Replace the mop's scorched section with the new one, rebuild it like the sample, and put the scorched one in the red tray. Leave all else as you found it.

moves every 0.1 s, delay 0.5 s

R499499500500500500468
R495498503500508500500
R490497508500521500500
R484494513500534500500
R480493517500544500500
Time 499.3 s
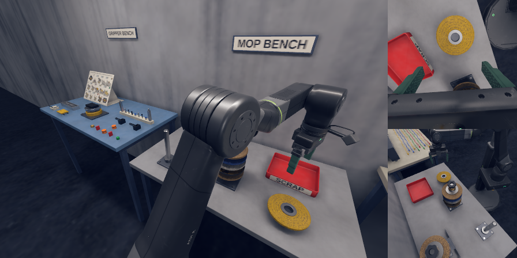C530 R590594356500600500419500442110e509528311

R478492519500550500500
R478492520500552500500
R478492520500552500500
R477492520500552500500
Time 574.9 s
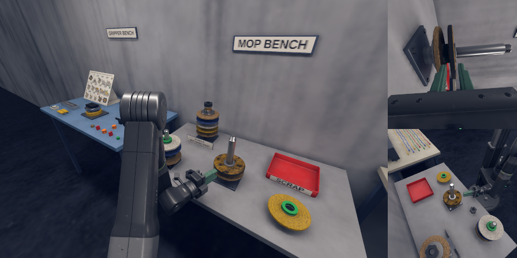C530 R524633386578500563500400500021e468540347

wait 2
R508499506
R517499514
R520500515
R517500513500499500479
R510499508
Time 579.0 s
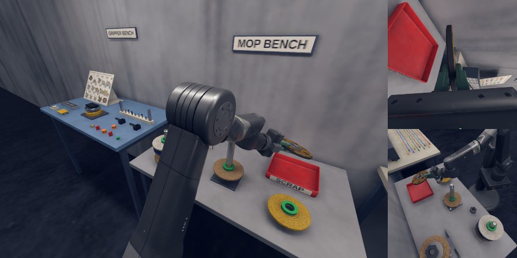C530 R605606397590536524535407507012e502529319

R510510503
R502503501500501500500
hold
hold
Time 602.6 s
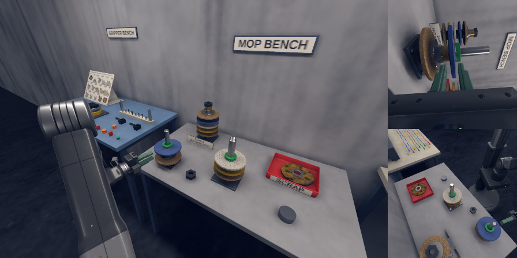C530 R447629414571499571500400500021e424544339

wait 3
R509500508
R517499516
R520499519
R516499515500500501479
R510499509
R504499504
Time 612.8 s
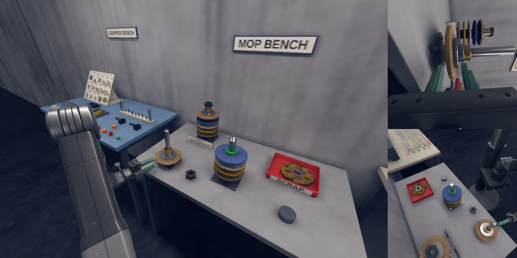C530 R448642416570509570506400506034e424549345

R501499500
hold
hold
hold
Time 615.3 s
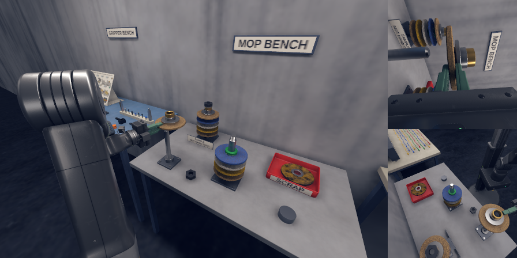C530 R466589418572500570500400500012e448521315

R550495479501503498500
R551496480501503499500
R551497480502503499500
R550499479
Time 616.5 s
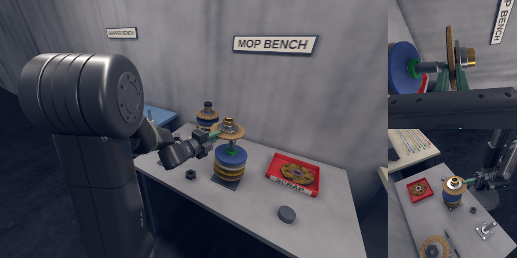C530 R530587394577499563500400499012e469515299

hold
hold
R500496499
hold
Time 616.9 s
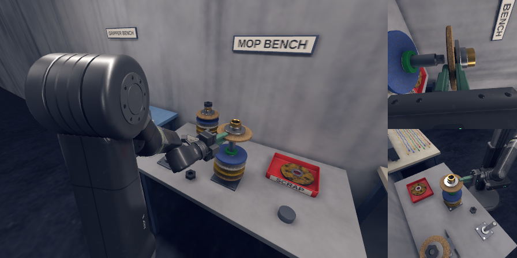C530 R533587393578499563500400499012e470515299

R500497499502500497500
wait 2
R499503499
R498510499
R498515500
R499516500
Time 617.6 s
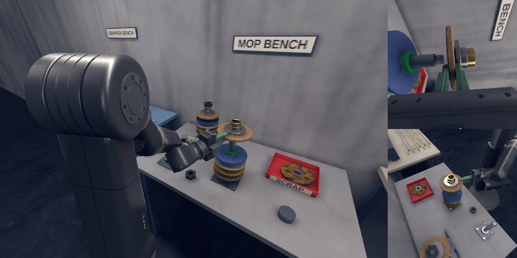C530 R533587393578498563499400499012e470515300

R499523499
R499528499
R500532500499500501500
R500524500
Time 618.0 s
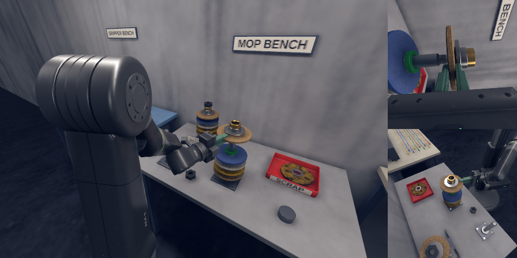C530 R533590393578498563499400499012e470515303

R500514500
R500508500500500500510
R500503500
hold
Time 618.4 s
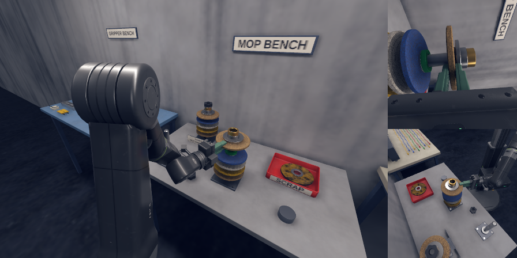C530 R533600393577496563497400498012e471519315

R500500500
hold
hold
hold
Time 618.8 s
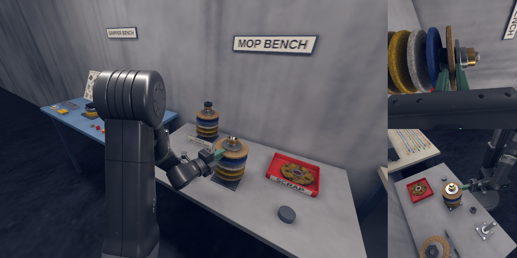C530 R533609393578500563500400500012e472523322

hold
hold
hold
hold
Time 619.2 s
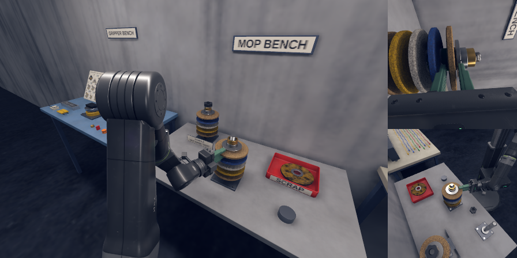C530 R533609393578498563499400499022e472523323

R500500498
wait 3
R489499491
R478499483
R473500478
R474501479499499500500
R482502490496496499500
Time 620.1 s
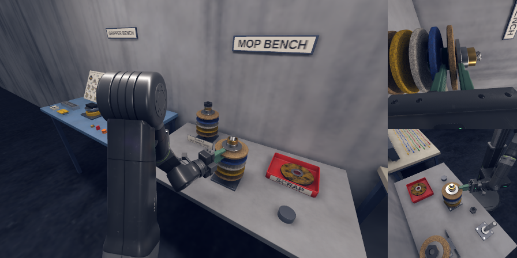C530 R533609393578498563499400499022e472524323

R490505502493492499500
R493511514488486498500
R491516521483481497540
R486520523479477497540
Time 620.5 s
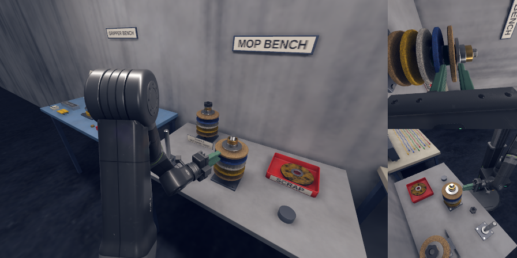C530 R525610387578498563499400499022e468522321

R482522523476475497540
R481524521475475496540
R480524520475476496536
R481523517474477495500
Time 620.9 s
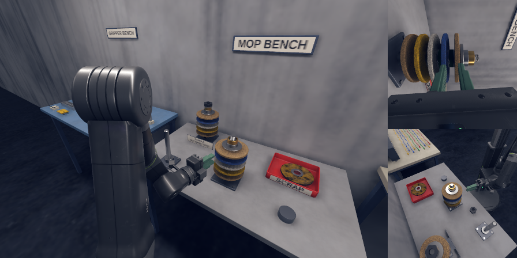C530 R519613389567506574495401513022e468521318

R483522512473478494500
R486520508474479494500
R489517506475481495500
R492516503473482494500
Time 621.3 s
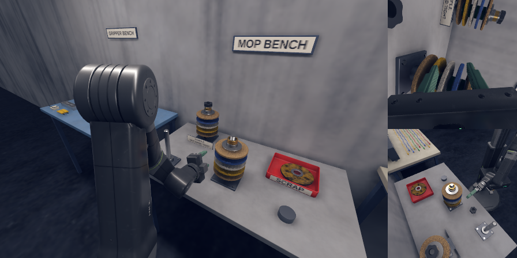C530 R513622398542529586483410539062e470519315

R493514501471483494500
R493512498470483495500
R492510496470484496500
R489509494469485498500
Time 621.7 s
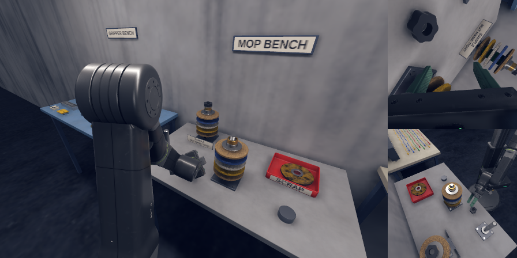C530 R505633405516563576456435562079e472519314

R486507493469485500500
R485506493474488501500
R486505494480491502500
R491503495489495502500
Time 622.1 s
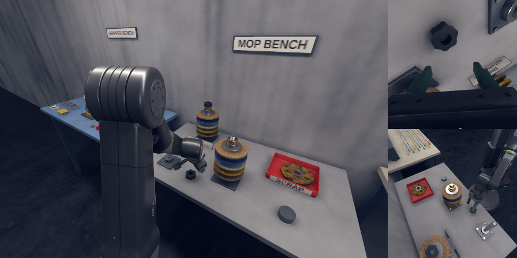C530 R503638405507586550437465569079e473521317

R496501497496498501500
hold
R499499499
hold
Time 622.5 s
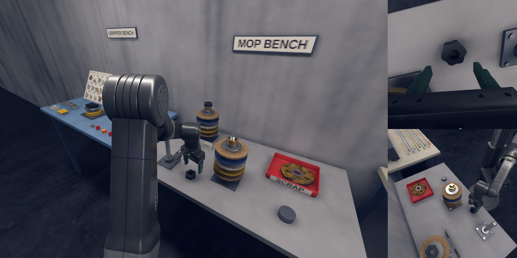C530 R498642403502599510422495563079e472526328

R500506500
R499514500
R499521499
R499523499
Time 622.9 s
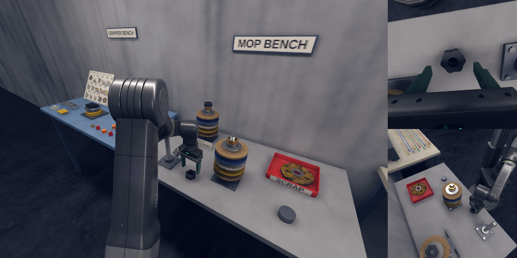C530 R496643402500600500419500559079e472528332

R500519499
R500512499500500500460
R499507499500500500460
R499503499501500500460
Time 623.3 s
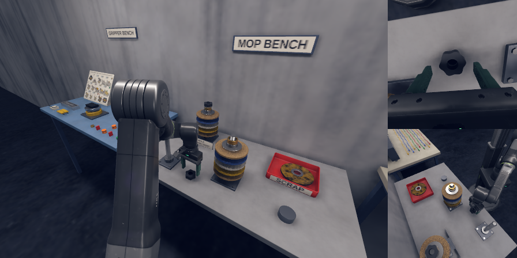C530 R495647402500600500419500559079e472529334

R500501499
R500499499500500500460
R500499499500500500490
R500499499500500500490
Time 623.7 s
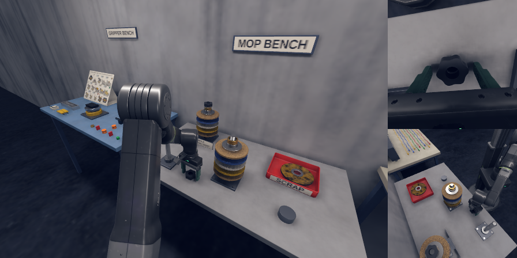C530 R495655402500600500419500559079e472533339

R500499499500500500490
hold
hold
hold
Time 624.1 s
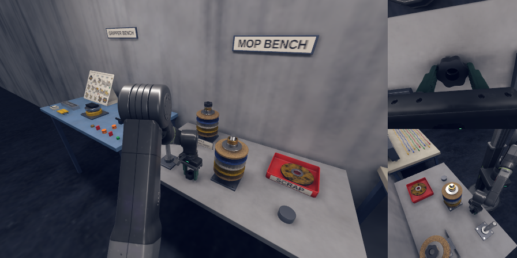C530 R495655402500600500419500559054e472533339

R500485499
R500470499
R500456499
R499448499500496500500
R499445499500481500500
R500446499500465500500
R500448499500455500500
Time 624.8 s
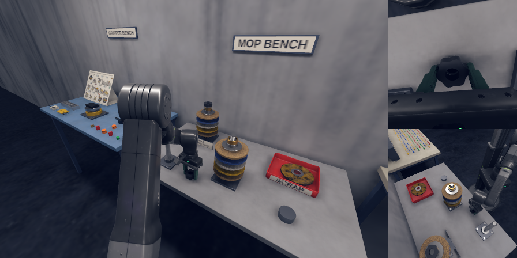C530 R495653402500600500419500559054e472532337

R500449499500450500500
R500450499500448500500
R501450499500448500500
R505454499500448500500
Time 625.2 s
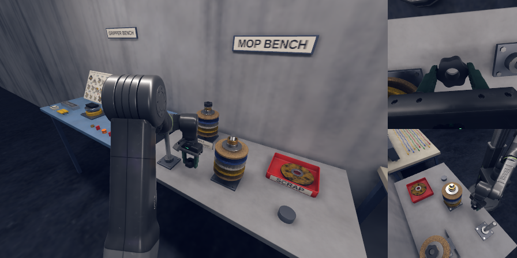C530 R495629402500600500409500542054e471524324

R510458499500448500500
R519465499500448500500
R528472498500448500500
R539482498500448500500
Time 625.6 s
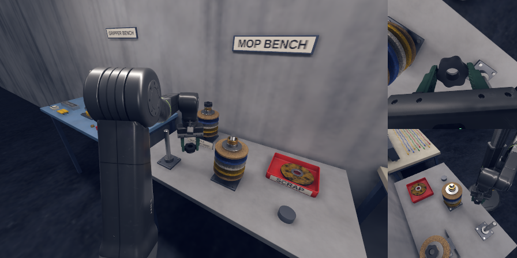C530 R496607402500600500405500469054e470520316

R547489498501449499500
R552495499501452499500
R553497498500453500500
R553499498500454500500
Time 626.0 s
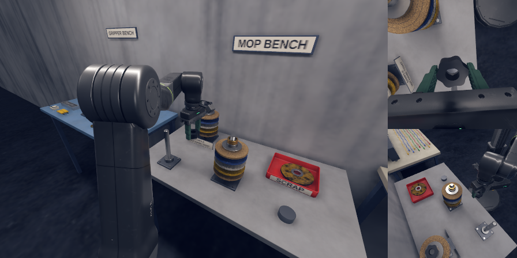C530 R500592402499600500447500415054e472520315

R550500498501457499500
R536504498501468499500
R521508498500481500500
R509506499500491500500
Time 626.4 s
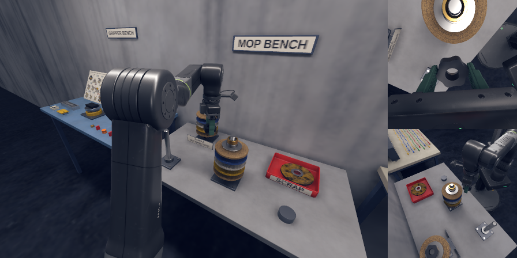C530 R520586402500600500519500402054e479522319

hold
hold
hold
R499502499
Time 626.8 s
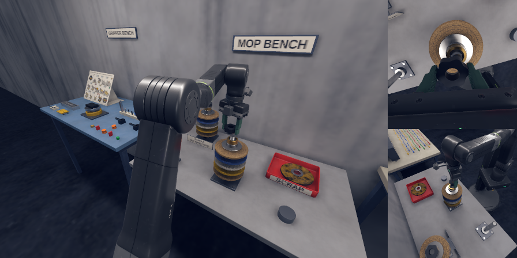C530 R540587401500600500572500430054e488526324

R499506499
R499507499
R499507499500504500500
R499504499500524500500
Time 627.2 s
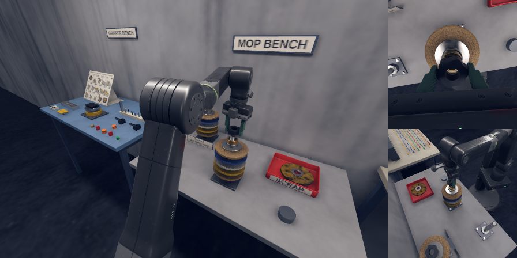C530 R543589401500600500577500436054e489527325

R500501499500545499500
R500500499500555499500
R500500499500558500500
R500500499500558500500
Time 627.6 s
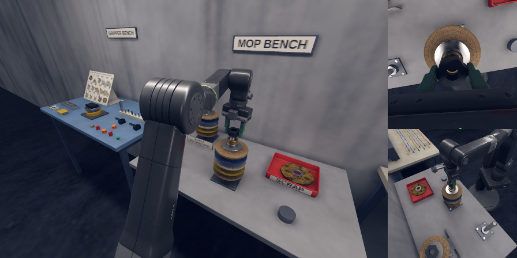C530 R543591401500600500577500436054e489527325

R500500499499558500500
R500500499499558500500
R500500499499558500500
R500500499499558500500
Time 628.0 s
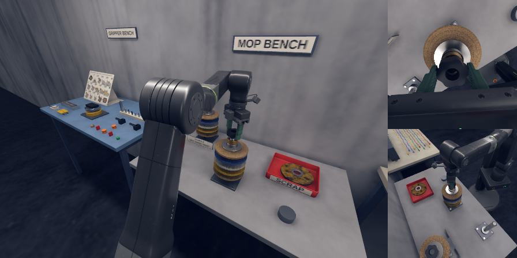C530 R543592401500600500521500402054e489527325

R500500499499557500500
R500500499499557500500
R500500499499558501500
R500500499500558501500
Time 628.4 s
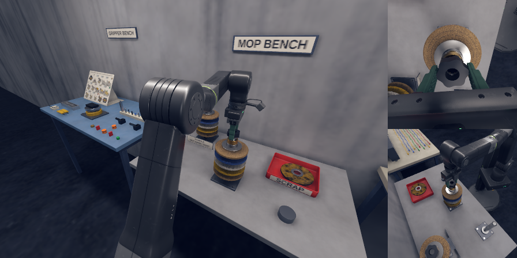C530 R543592401500600501438500421054e489527325

R500500499500558501500
R500500499500558501500
R500500499500557501500
R500500499500557501500
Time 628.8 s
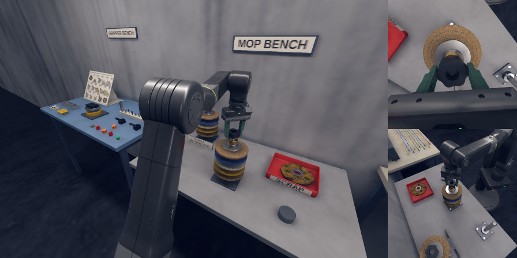C530 R543593401500600500400500496054e489527325

R500500499500558501500
R500500499500558500500
R500500499500558500500
R500500499500558500500
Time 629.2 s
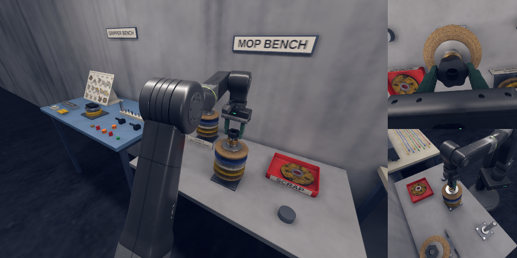C530 R543593401500600500425500567054e489527325

R500500499500558500500
R500500499500557500500
R500500499500557500500
R500500499500558500500
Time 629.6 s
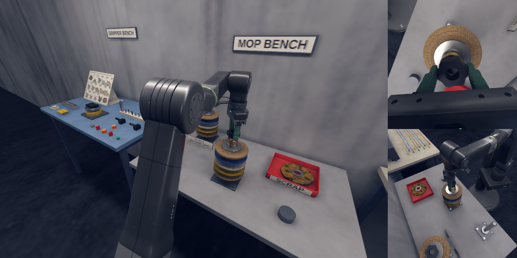C530 R543593401500600500502500600054e489527326

R500500499500555500500
R500500499500542500500
R500500499500527500500
R500500499500514500500
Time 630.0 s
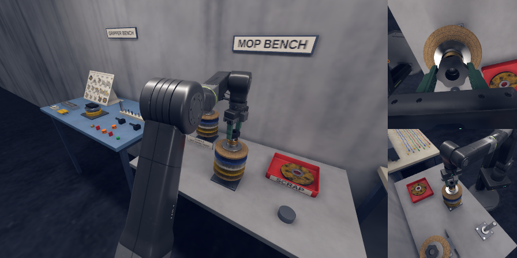C530 R543593401500600500578500563054e489527326

hold
hold
R500499499500500500500
hold
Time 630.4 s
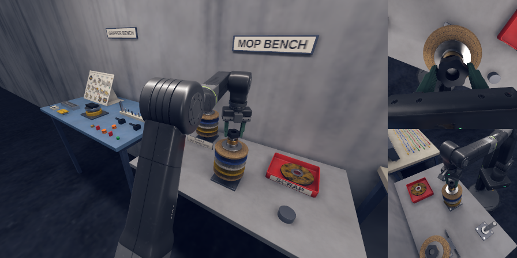C530 R543593401500600500599500486054e489527325

hold
hold
R500499499500499500513
hold
hold
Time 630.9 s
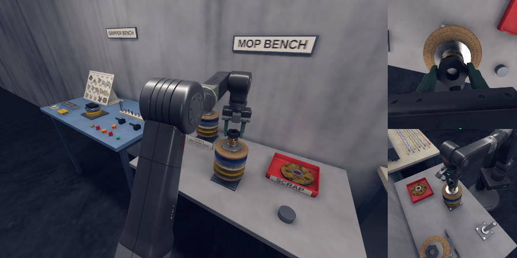C530 R543593401500600500598500478054e489527325

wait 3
R498499499500498500500
R499500499500480500500
R500500499500457500500
R500500499500445500500
R500500499501443500500
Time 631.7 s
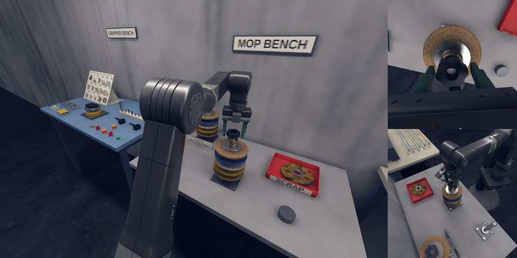C530 R543593401500600500598500478067e489527325

R499500499501443500500
R499499499500443500500
R499499499500442500500
R500499499500442500500
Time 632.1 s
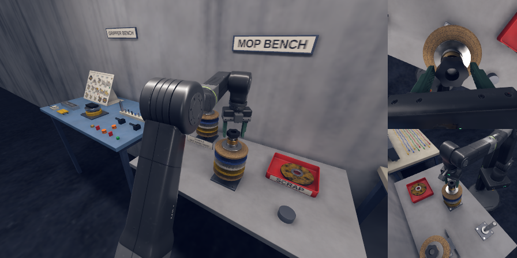C530 R543593401500600500600500510067e489527326

R500499499500442500500
R499499499500443500500
R499500499500443500500
R499499499500442500500
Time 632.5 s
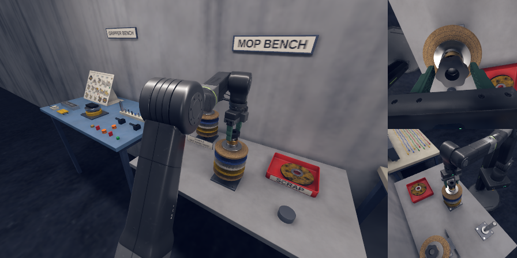C530 R543593401500600500548500588067e489527325

R499499499500442500500
R499499499501443500500
R500500499501443500500
R500499499500442500500
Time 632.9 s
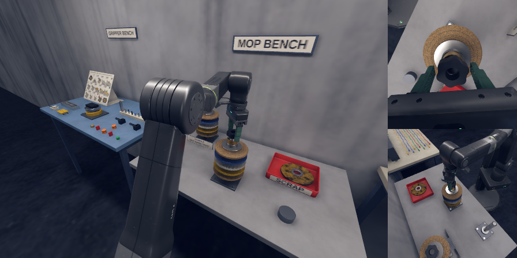C530 R543593401500600500464500593067e489527325

R499499499500442500500
R499499499500443500500
R500499499500443499500
R500500500500442499500
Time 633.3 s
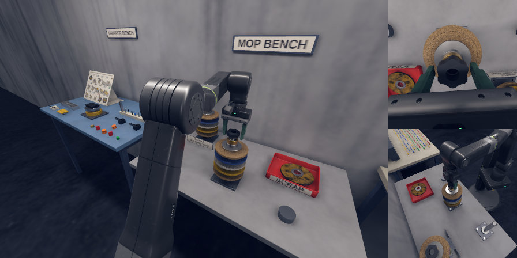C530 R543593401500600500409500543067e489527325

R499500499500442500500
R499499499500443500500
R499499499501443500500
R499499499501442500500
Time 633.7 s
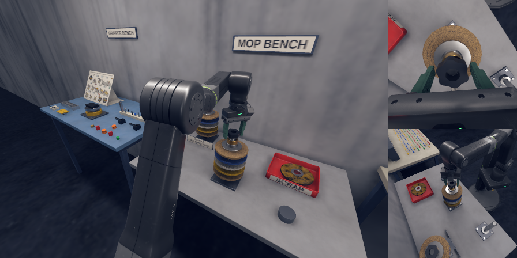C530 R543593401499600500409499458067e489527325

R500499499500442500500
R500499499500443500460
R499500499500455500460
R499499499500472500460
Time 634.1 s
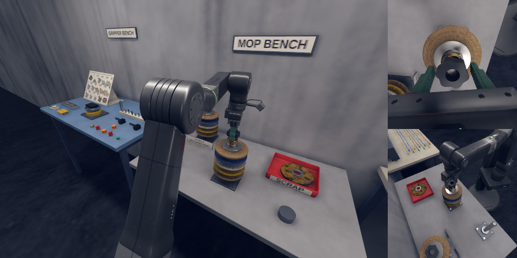C530 R543593401500600500484500401067e489527325

R499499499500504500500
R500500499500537500460
R500500499500554500490
R500500499500558500490
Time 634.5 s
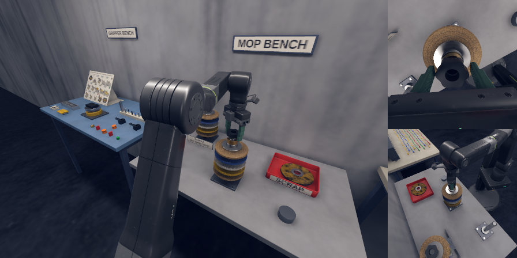C530 R543593401500600500563500422067e489527325

R500500499500558500490
R500500499500558500500
R500500499500557500500
R500500499500557500500
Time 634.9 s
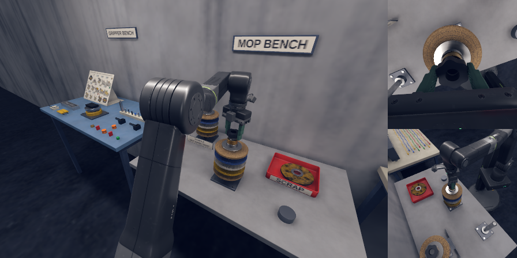C530 R543593401500600500545500411054e489527326

R500500499500558500500
R500500499500558500500
R500500499500558500500
R500500499500558500500
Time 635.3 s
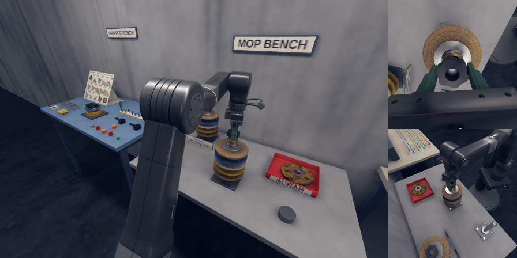C530 R543593401500600500460500408054e489527325

R500500499500557500500
R500500499500557500500
R500500499500558500500
R500500499500558501500
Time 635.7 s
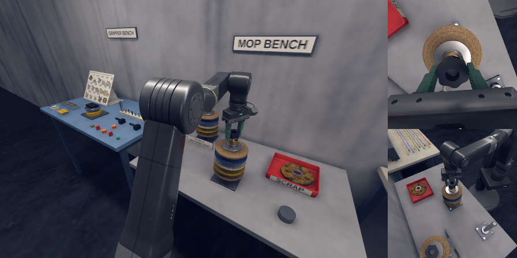C530 R543594401500600500408500461054e489527325

R500500499500558501500
R500500499500558501500
R500500499500557501500
R501500499500557500500
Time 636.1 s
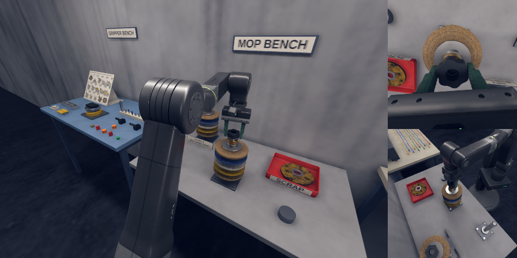C530 R543594401500600500416500554054e489527325

R501500499500558500500
R501500499500558500500
R500500499500558500500
R500500499500558500500
